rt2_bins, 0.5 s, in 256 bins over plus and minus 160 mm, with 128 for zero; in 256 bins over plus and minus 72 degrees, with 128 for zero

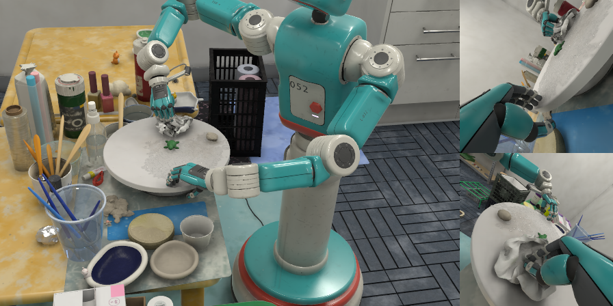R 283 -243 89, -7 31 -95, 79 60 14, 0, tips 12 27 81, 11 36 81, 4 30 42, -7 28 37, -14 27 33. L 445 -87 76, 9 -49 -86, 3 87 -49, 29, tips 10 -11 82, 14 -50 83, 3 -50 82, -8 -52 80, -19 -52 72. Camera 1139 474 793, -68 -45 -58, -57 82 4

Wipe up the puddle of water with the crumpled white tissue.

0 178 111 128 128 127 123 255 128 128 128 128 128 128 128 128 128 128 128 128 128 128 128 128 128 127 128 128 128 142 128 128 128 128 128 128 128 128 128 128 128 128 128 128 128
